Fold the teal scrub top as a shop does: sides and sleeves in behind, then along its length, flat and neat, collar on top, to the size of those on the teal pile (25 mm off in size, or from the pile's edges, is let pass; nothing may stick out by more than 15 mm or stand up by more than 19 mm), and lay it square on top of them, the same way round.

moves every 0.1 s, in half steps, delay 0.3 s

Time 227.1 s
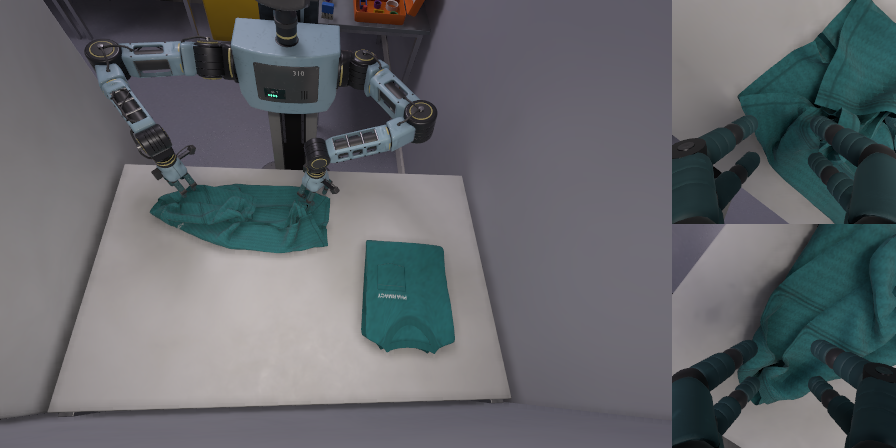C564 R393736389500600500572500431044t519470631i519530631m481530631r481470631e349674451 L501741391500600500438500421043t519530631i519470631m481470631r481530631e572672417

R498500490498540501500 L505498476500482500500
R498500490500542500500 L505498476498480501500
R498502490500542500500 L503498477498480501500
R499502492500542500500 L504498474498478501500
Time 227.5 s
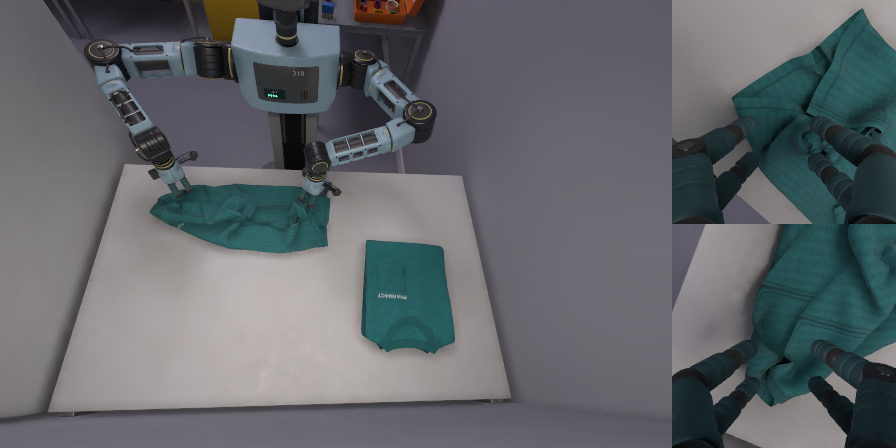C564 R393736387500600500554500416044t519470631i519530631m481530631r481470631e350674450 L502740388500600500446500416043t519530631i519470631m481470631r481530631e571672416

R499500492500542500500 L504498474500478500500
R498500490500542500500 L503498472500478500500
R498500490500542500500 L503498472500478500500
R498502490500540500500 L503498472500478500500
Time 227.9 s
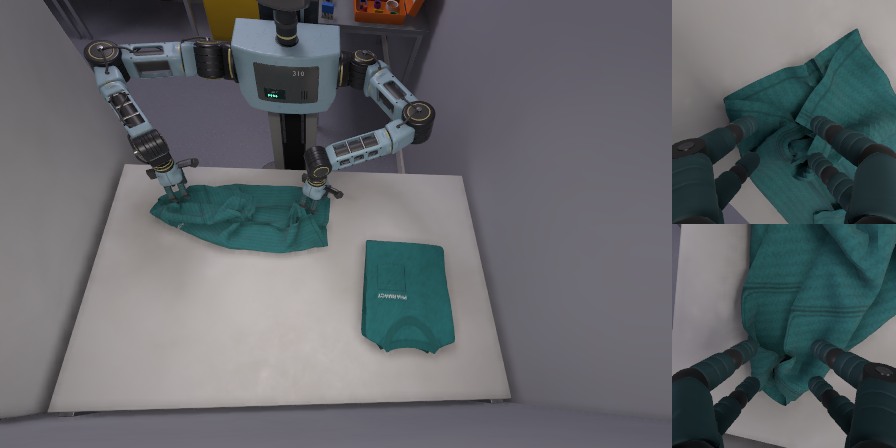C564 R392736385500600500533500406044t519470631i519530631m481530631r481470631e350673449 L502740383500600500456500410043t519530631i519470631m481470631r481530631e570672416

R499502492500540500500 L505498472500478500500
R498500490498542501500 L505500472498478501500
R498500490498542501500 L503500472498478501500
R498500490498542501500 L503500472498478501500
